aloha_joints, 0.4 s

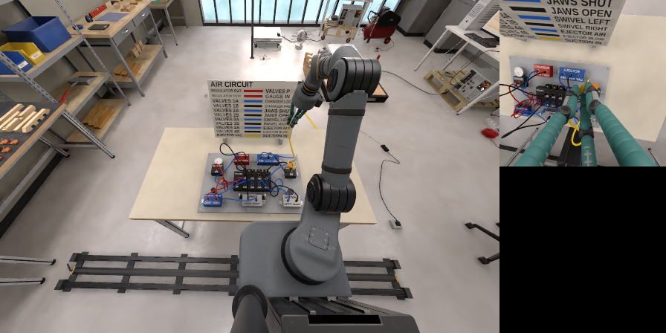R joints 23 -20 33 86 -8 64 108, 650 -44 322, 13 12 -98, 73 -68 1, 15. Torso joints 923. Base. Head 0 57. Camera 10 169 911, 54 0 -84, 0 -100 0
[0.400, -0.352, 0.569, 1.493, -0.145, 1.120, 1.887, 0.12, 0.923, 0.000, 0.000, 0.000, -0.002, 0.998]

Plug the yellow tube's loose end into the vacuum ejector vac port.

[0.444, -0.426, 0.482, 1.666, -0.148, 0.866, 1.773, 0.00, 0.923, 0.000, 0.000, 0.000, -0.002, 0.998]
